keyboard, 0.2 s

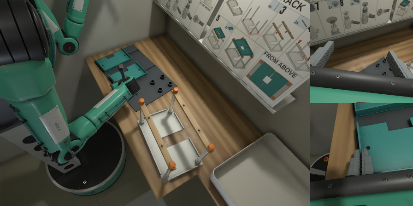R -174 776 642, -48 64 61, 78 0 62, 3. L -63 377 869, 88 48 3, 0 6 -100, 110. Base. Camera 1610, 5 83 55, 100 -6 0

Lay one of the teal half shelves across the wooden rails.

R> r21 x3
